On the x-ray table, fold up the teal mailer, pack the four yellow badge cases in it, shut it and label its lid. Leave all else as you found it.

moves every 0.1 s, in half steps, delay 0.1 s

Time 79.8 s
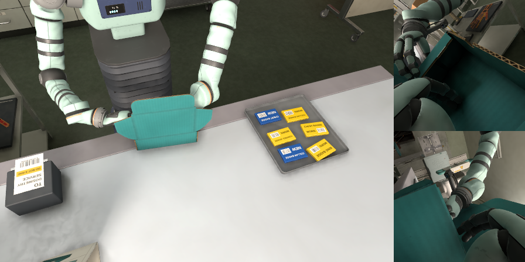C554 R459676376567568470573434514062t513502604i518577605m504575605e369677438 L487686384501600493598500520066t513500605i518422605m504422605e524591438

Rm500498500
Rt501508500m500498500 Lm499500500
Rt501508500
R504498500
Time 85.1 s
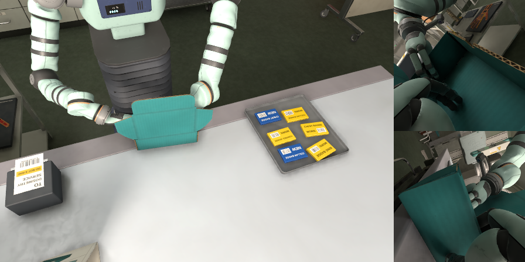C554 R455683374539584463592463513005t513531602i518548603m504551604e364672431 L487686384501600493598501520064t513500605i518423605m503423605e525591438

R504500502473510527500t502505499i499498500m500497499e520510507 Lm500498500
R504500502471508525500t501501500i499501500m500498499
R504500504471506521500t501499501m500497499 Li500500499
R502502504471504517500t500499501i500502501m500498499 Lm501500500
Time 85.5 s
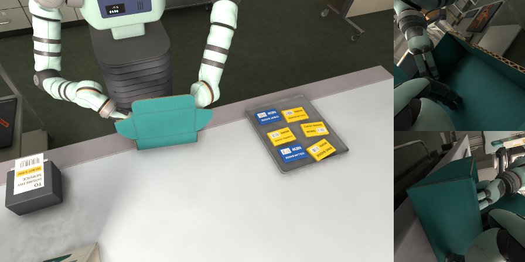C554 R455683374522581446598482513007t513531603i517549604m503551605e367674433 L488686384501600493598501520064t513499605i518422606m503421606e525591438

R502504502476502509500t500501500i500500501m500497499
R500504502482502503500t500500501
R500508502m500498500 Lt500498500i500500501m500501500
R500514502498500502500t500502499m500499500
